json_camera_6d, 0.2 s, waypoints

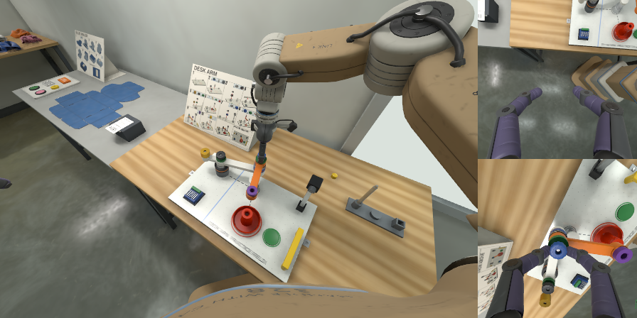R 76 -16 592, 0 66 75, -15 75 -65, 20, tips 0 -17 145, 0 20 146. L -422 26 295, 13 43 89, 89 34 -30, 50, tips 0 34 146, 0 -33 147. Base. Head -13 49. Camera 1429, 0 -66 -75
{"right": {"position": [0.076, -0.016, 0.592], "rotation": [0.988, 0.115, -0.102, -0.154, 0.746, -0.648], "gripper": 0.020, "thumb": [0.000, -0.017, 0.145], "index": [0.000, 0.020, 0.146]}, "left": {"position": [-0.422, 0.026, 0.295], "rotation": [0.433, -0.837, 0.335, 0.891, 0.343, -0.297], "gripper": 0.050, "thumb": [0.000, 0.034, 0.146], "index": [0.000, -0.033, 0.147]}, "base": [0.000, 0.000, 0.000], "head": [-0.222, 0.849]}

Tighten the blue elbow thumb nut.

{"right": {"position": [0.074, -0.018, 0.589], "rotation": [0.988, 0.116, -0.102, -0.154, 0.743, -0.652], "gripper": 0.006, "thumb": [0.000, 0.005, 0.134], "index": [0.000, -0.014, 0.129]}, "left": {"position": [-0.423, 0.027, 0.295], "rotation": [0.431, -0.839, 0.333, 0.892, 0.341, -0.296], "gripper": 0.050, "thumb": [0.000, 0.034, 0.146], "index": [0.000, -0.033, 0.147]}, "base": [0.001, 0.000, 0.001], "head": [-0.214, 0.847]}
